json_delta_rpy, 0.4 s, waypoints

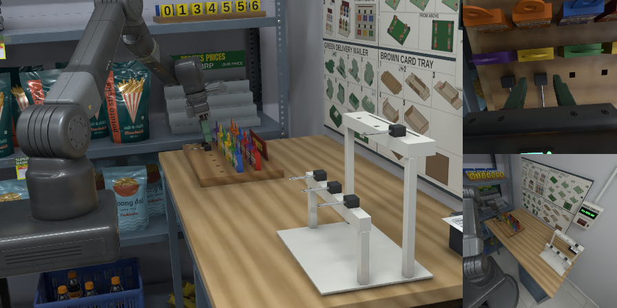R 472 523 72, 18 0 -98, 0 -100 0, 42. Base. Camera 200 -1248 504, 19 95 -27, 98 -21 -6

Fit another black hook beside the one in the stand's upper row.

{"arm": {"position": {"x": -1.6, "y": -0.6, "z": -29.3}, "rotation": {"roll": 0.0, "pitch": 0.1, "yaw": 1.0}}}
